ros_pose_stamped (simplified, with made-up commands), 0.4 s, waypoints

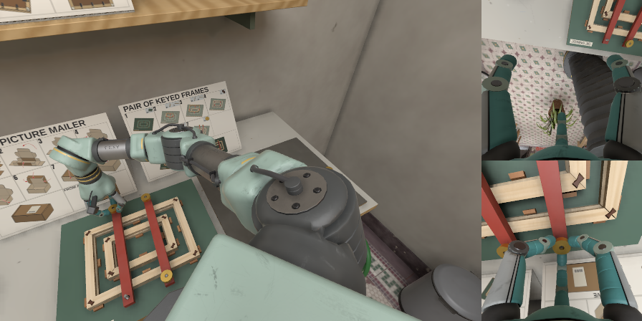R 601 -278 73, -1 0 -100, 97 24 -1, 24, tips 0 -20 146, 16 10 146, -18 11 147. L 444 85 345, 0 0 -100, 0 -100 0, 142, tips 0 82 147, 71 -41 147, -71 -41 147. Base. Head -65 44. Camera 62 -75 686, 30 -65 -70, -91 -42 0
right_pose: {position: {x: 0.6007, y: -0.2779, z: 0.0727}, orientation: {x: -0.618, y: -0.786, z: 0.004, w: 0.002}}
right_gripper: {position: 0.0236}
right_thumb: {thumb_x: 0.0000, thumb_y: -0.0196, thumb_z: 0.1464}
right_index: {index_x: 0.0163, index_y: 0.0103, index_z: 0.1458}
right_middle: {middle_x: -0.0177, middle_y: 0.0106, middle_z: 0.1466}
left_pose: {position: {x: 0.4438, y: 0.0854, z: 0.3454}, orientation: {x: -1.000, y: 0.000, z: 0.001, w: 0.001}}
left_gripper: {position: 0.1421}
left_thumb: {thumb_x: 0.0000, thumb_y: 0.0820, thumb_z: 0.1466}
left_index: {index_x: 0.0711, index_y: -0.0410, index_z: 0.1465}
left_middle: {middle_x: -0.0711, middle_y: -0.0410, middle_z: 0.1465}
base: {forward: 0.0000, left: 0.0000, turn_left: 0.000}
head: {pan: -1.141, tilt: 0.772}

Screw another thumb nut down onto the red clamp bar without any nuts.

right_pose: {position: {x: 0.6014, y: -0.2788, z: 0.0729}, orientation: {x: -0.562, y: -0.827, z: 0.002, w: 0.002}}
right_gripper: {position: 0.0224}
right_thumb: {thumb_x: 0.0000, thumb_y: -0.0198, thumb_z: 0.1465}
right_index: {index_x: 0.0165, index_y: 0.0109, index_z: 0.1460}
right_middle: {middle_x: -0.0181, middle_y: 0.0112, middle_z: 0.1470}
left_pose: {position: {x: 0.4439, y: 0.0857, z: 0.3454}, orientation: {x: -1.000, y: 0.000, z: 0.001, w: 0.000}}
base: {forward: 0.0001, left: -0.0001, turn_left: 0.000}
